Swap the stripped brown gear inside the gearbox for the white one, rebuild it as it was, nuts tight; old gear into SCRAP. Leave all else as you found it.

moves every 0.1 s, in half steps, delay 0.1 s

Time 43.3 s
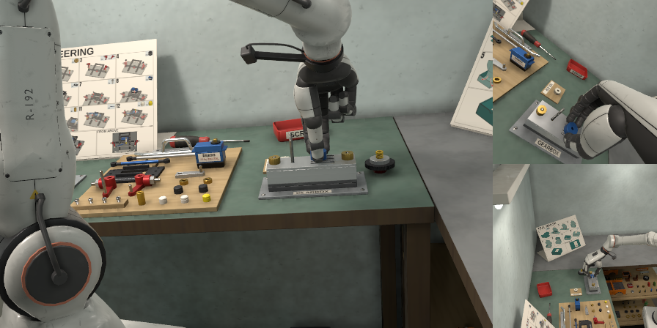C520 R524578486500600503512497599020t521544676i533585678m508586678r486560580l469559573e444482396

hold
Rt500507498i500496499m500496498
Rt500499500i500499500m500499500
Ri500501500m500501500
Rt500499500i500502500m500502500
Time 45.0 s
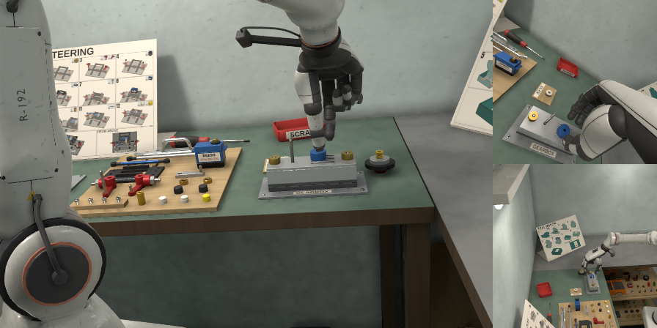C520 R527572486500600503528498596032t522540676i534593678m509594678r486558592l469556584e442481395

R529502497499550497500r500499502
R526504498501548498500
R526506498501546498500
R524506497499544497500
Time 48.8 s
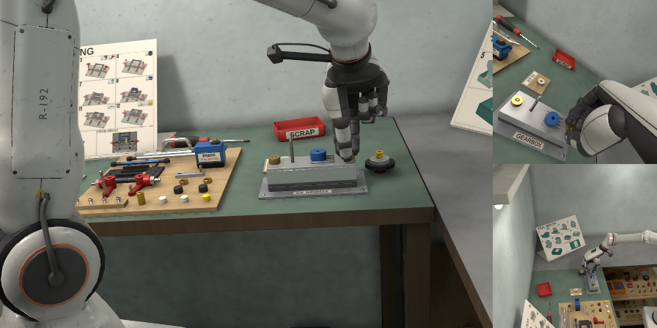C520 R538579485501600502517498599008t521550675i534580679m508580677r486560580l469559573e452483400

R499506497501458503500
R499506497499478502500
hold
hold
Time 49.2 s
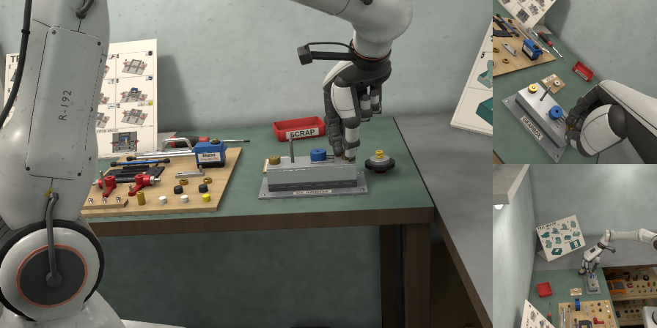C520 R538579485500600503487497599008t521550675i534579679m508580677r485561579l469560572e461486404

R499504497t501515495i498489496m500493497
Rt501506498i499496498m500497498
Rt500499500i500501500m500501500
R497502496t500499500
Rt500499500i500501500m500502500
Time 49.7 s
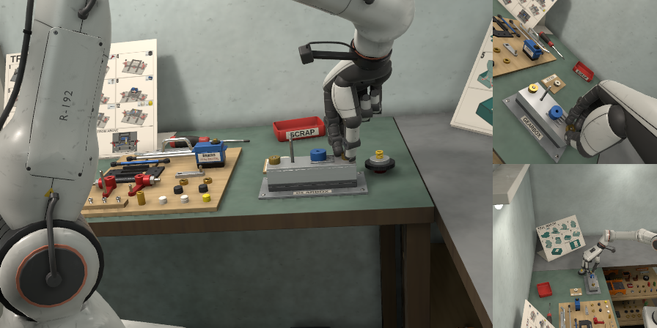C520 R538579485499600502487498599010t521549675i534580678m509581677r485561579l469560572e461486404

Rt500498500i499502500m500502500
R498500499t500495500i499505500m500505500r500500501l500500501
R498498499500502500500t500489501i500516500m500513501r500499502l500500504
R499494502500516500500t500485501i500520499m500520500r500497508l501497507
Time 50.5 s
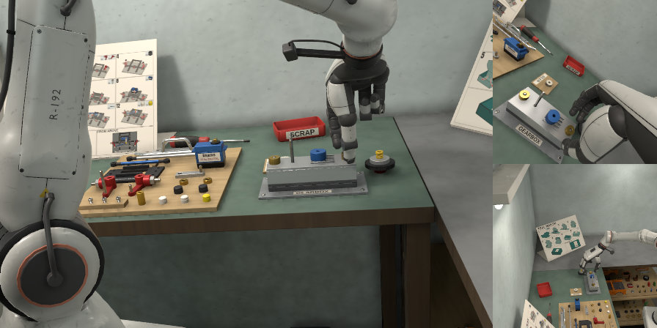C520 R538578486499600502507498600049t521532676i533604677m508601677r486556588l469556581e456485402

Rr500500503l501500502
Rr500501502
Rr500501502
R499498502r500501502l500500501
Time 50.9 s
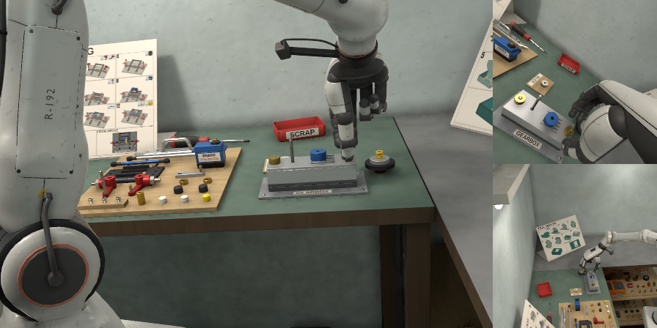C520 R538577486500600503512497599046t521533676i533600678m508600677r486556592l470556584e454484401

R501502516
R506506528
R517506524
R524502515
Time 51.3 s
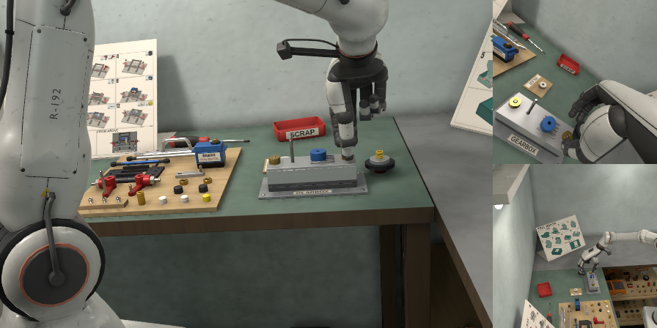C520 R539578490500600502512498599049t522530677i533600678m508600677r486557594l470556585e455484402

R520502519
R511500526t500506500
R497500528t501507500
R485500526t503508499
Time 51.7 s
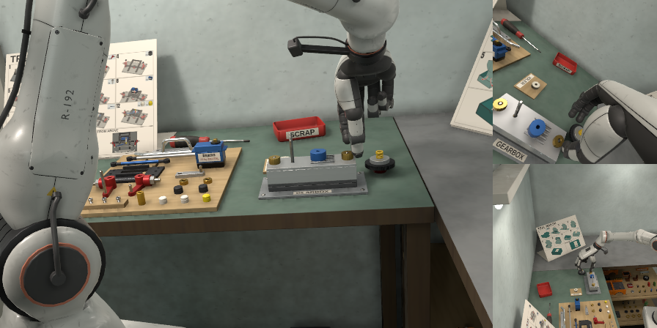C520 R543578494500600502512498599050t519529677i533600678m508600677r486557594l470556585e460486406

R474500516
R468500506t506504500
R465498493t509501501
R470500480t508496501
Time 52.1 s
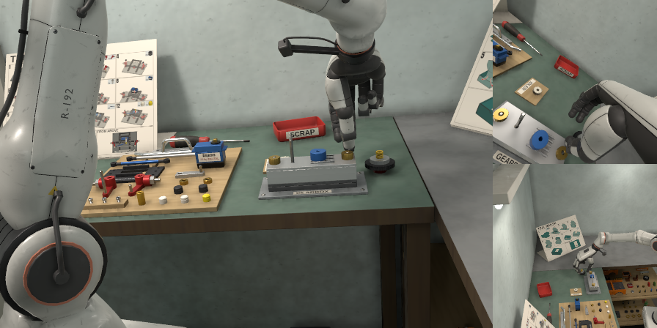C520 R538578497500600502512498599039t520539676i533600678m508600677r486557594l470556585e458486406

R485500472t504495501
R500500469t501493501
R514500473t499491502
R523500481t496490502
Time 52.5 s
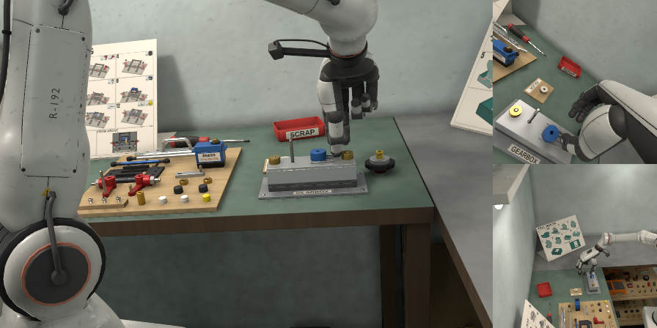C520 R536578492501600503512497599040t528539676i533600678m508600677r486557594l470556585e454484403

R530502490t493491501
R533502501t490493500
R529502515t488499500
R517502524t491504499
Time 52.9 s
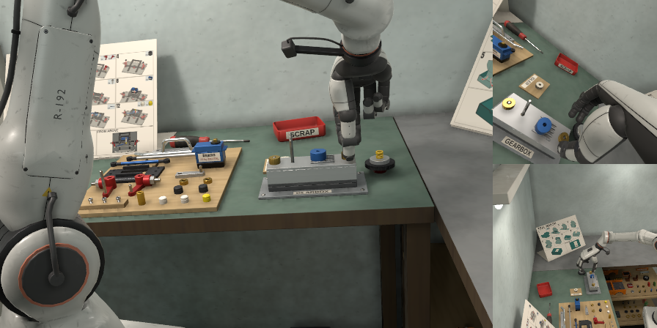C520 R541578491500600502513498599054t524524677i533600678m508600677r486557594l470556585e457485404

R499500529t496507499
R485498526t500507499
R474496516t503507500
R468498506t506506500
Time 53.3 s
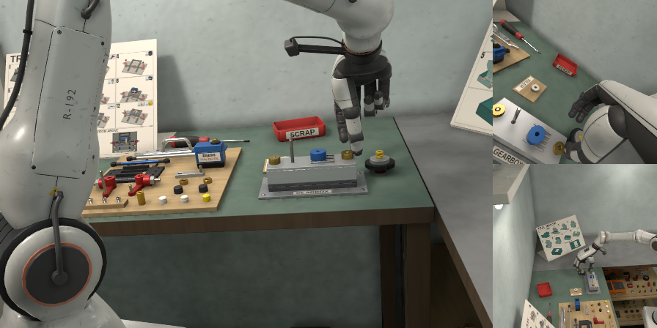C520 R541578497500600502512498599049t513530676i533600678m508600677r486557594l470556585e460486406

R468498493t509503500
R468498484t513500501
R478498473t516495502
R494502468t510491502
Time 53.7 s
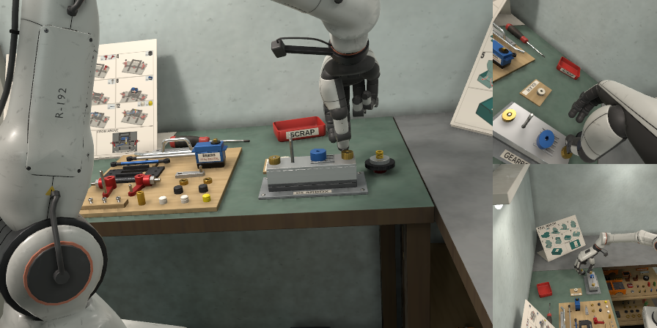C520 R536578496501600503511497599037t520542675i533600678m508600677r486557594l470556585e456485404

R511504470t506488502
R523502478t501488502
R530500490t496490502
R532500503t493493501
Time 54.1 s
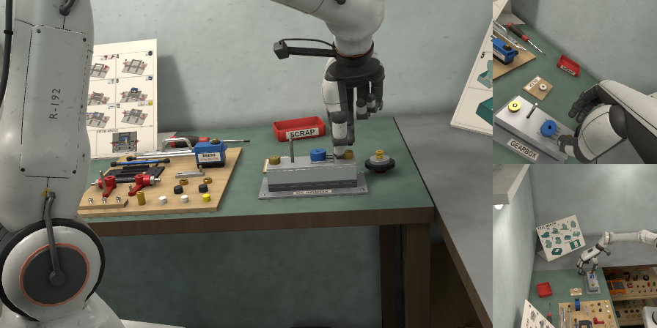C520 R538578491500600503512497599047t532532677i533600678m508600677r486557594l470556585e455484403

R526502515t491498500
R515502523t490504500
R500500527t493509499
R486498527t497512499
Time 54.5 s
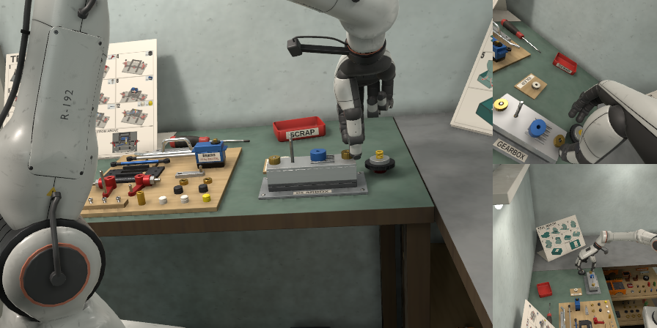C520 R543578494500600502512498599057t519522678i533600678m508600677r486557594l470556585e460486405

R475496519t501513499
R467498508t506512499
R467498494t510507500
R468500484t513502501
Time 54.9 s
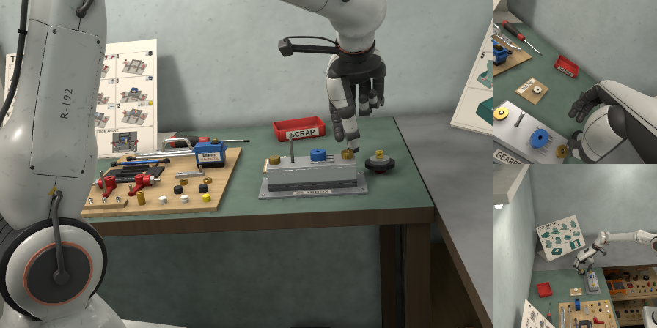C520 R539578497501600502511498599040t510539675i533600678m508600677r486557594l470556585e458486406

R480500474t514495502
R496500469t508492502
R513502471t504489502
R523500478t499488502
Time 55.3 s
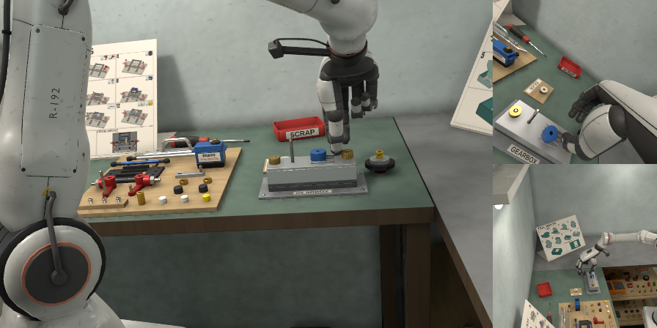C520 R536578493501600503512497599038t529541676i533600678m508600677r486557594l470556585e454484403

R530500490t494489501
R533500501t491490501
R527502514t489496500
R517502524t488504499
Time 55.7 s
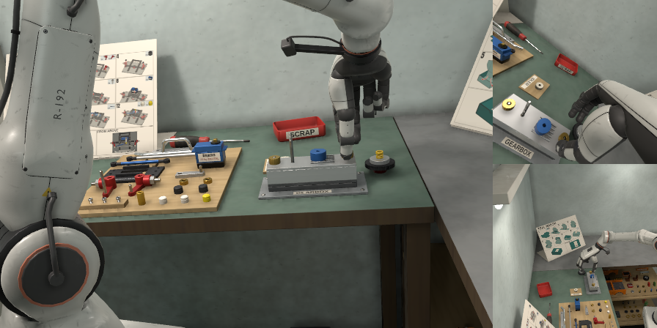C520 R541578491500600502513498599055t527523678i533600678m508600677r486557594l470556585e457485404

R501500530t492508499
R486500527t497511499
R476498517t502511499
R468498506t506510499
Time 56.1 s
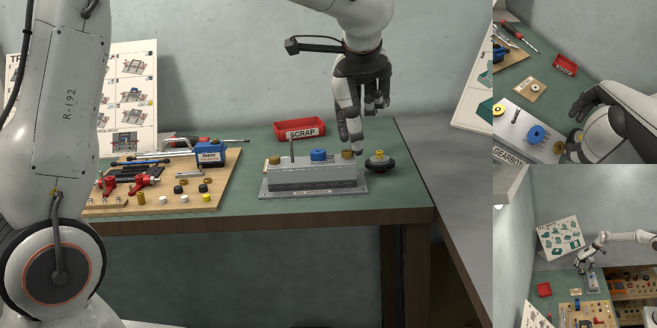C520 R541578497500600502512498599049t513529676i533600678m508600677r486557594l470556585e460486406

R467498494t508505500
R470496485t513502501
R477496475t517498502
R490496468t517489503
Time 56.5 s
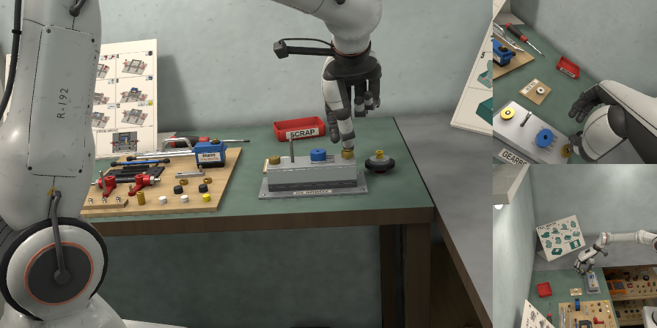C520 R537578496501600503511497599033t517545674i533600678m508600677r486557594l470556585e456485405

R508500471t509486503
R521504477t503484503
R530502490t498489502
R530500502t494494501
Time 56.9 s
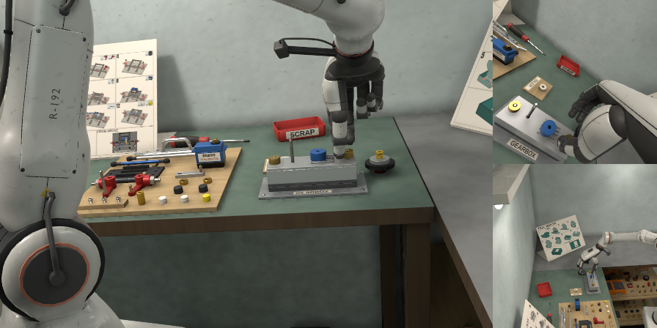C520 R538578491500600503512497599048t531530677i533600678m508600677r486557594l470556585e455484403

R523500516t493500500
R512498524t493505500
R499498529t495509499
R486498527t499511499
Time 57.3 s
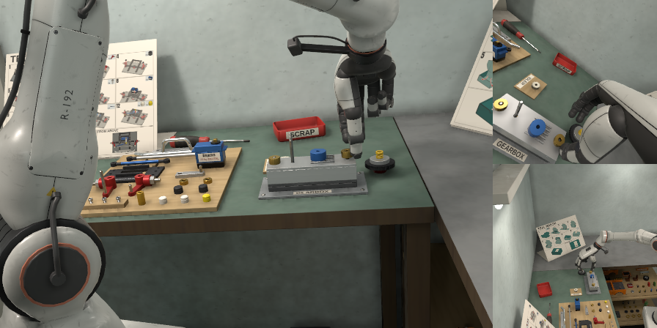C520 R543578493500600502512498599056t521522678i533600678m508600677r486557594l470556585e460486405

R473498518t503509499
R468498506t505505500
R468498493t508500500
R474498480t505496501
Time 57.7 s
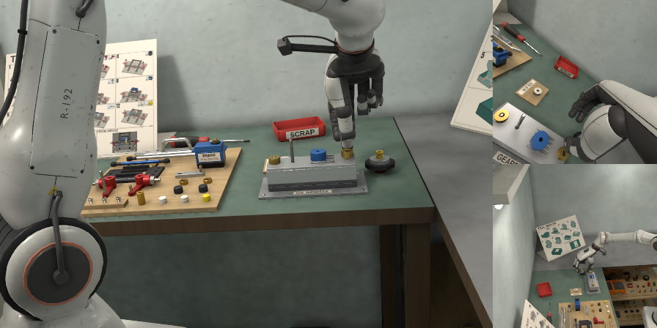C520 R538578498500600502512498599039t520539676i533600678m508600677r486557594l470556585e458486406

R485498472t503494501
R500498469t500492501
R515498471t497493501
R521498477t495494501
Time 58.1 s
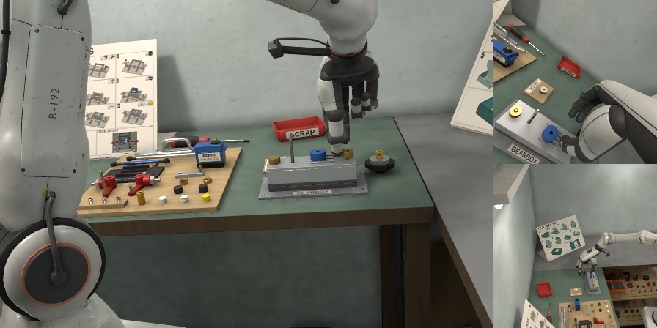C520 R536578492500600503512497599044t527535676i533600678m508600677r486557594l470556585e454484403

R516500472t493497500
R505500469t494500500
R497498479t498502499
R496498491t500503500
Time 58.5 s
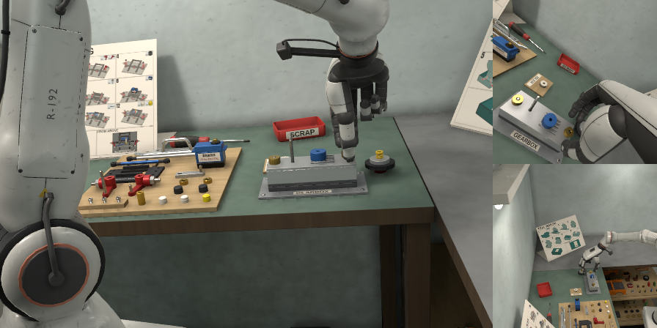C520 R538578486501600503512497599049t520530677i533600678m508600677r486557594l470556585e454484401

R498498499
Rt501501500
hold
hold
R500498513
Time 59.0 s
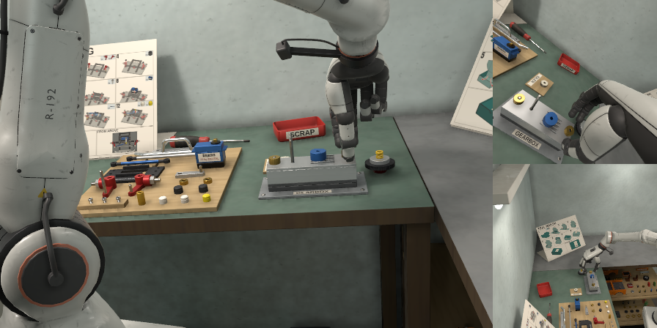C520 R538578486500600503512497599046t521533677i533600678m508600677r486557594l470556585e454484401

R503500529
R514502525
R522500514
R520500517t500505499
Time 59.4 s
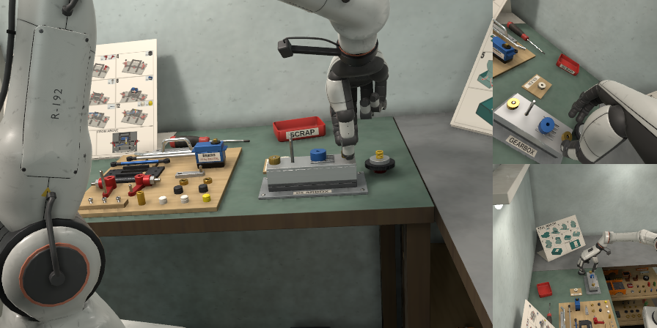C520 R540578490500600502512498599050t521528677i533600678m508600677r486557594l470556585e457485403

R511500526t501506499
R497500528t502507499
R484500523t503505500
R474498516t505503500
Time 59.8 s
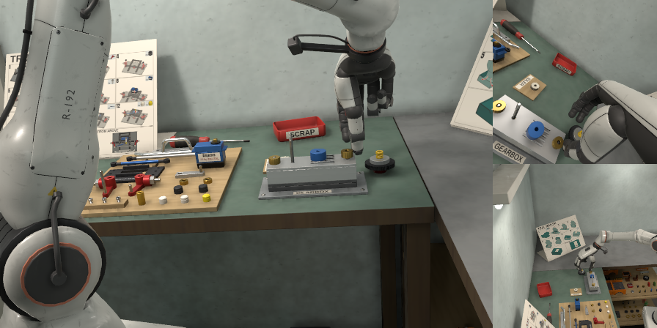C520 R543578495500600502512498599046t518533676i533600678m508600677r486557594l470556585e460486406

R468498506t506500501
R469498491t506496501
R474498480t502496501
R488500471t500494501
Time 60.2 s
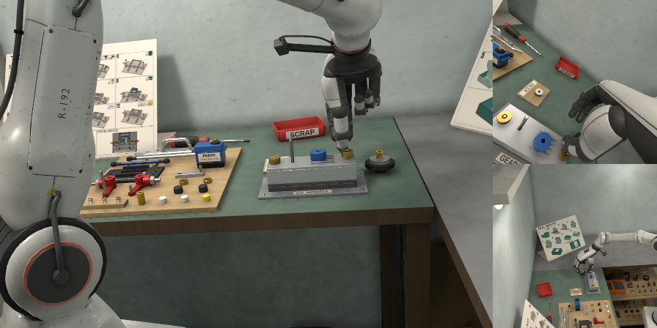C520 R537578497500600502512498599040t524538676i533600678m508600677r486557594l470556585e457485405

R500500469t498494501
R514498473t497494501
R522500480t495495500
R515502479t494499500
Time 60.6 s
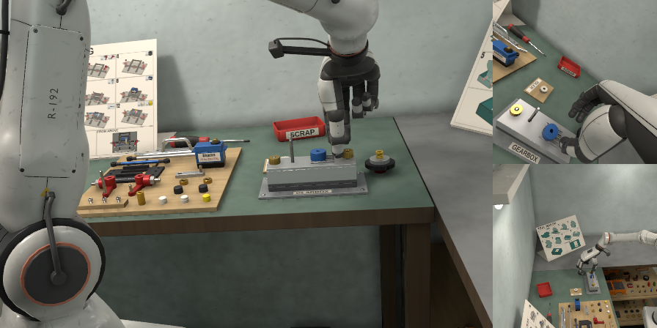C520 R536577492501600503512497599046t526533677i533600678m508600677r486557594l470556585e454484402

R506504476
R497504476t498502500
R496504478t500502499
R497502485t501502499
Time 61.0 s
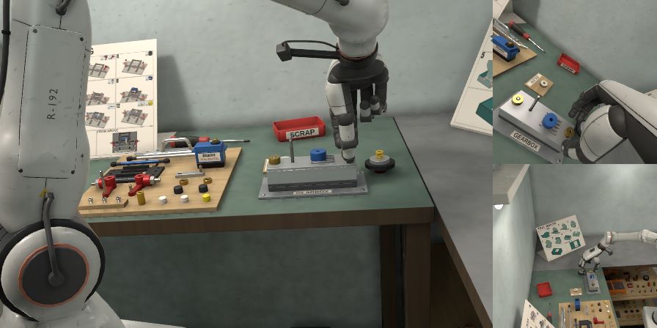C520 R538578487500600503512497599048t520530677i533600678m508600677r486557594l470556585e454484401

hold
Rt501501500
hold
Rt500501500i500498500m501498500
Rt500504500i500496500m501496500
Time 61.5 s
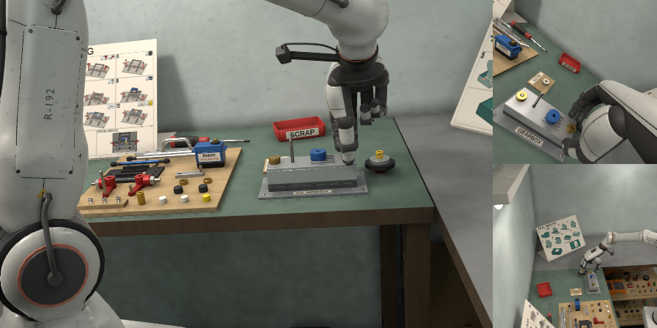C520 R538579485500600503512497599046t521533676i533600678m508600677r486557594l470556585e454484401

hold
Rt500503500i500496500m500496500
Rt500503500i500496500m500496500
Rt500503500i500496500m500496500
